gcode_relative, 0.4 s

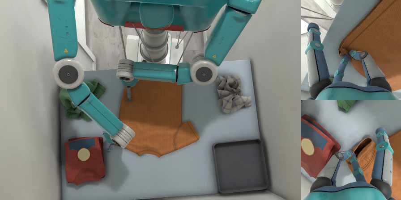R 521 -161 842, 0 -37 -93, 0 93 -37, 0, tips 0 -3 123, 76 0 122, 0 3 127, -75 0 122. L 274 -93 814, 0 1 -100, -2 100 1, 0, tips 0 5 123, 87 0 116, 0 -9 123, -87 0 116. Base. Camera 500 17 1932, -13 -1 -99, -8 100 0

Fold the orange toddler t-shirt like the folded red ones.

T1 G91 G1 X-10.3 Y13.8 Z25.4 A5.3 B0.4 C0.1 S0.0
T2 G91 G1 X-1.0 Y4.4 Z16.5 A-2.8 B-0.2 C0.0 S0.3
T2 M100 (index) -3.2 0.0 2.5
T2 M100 (ring) 5.0 0.0 2.5
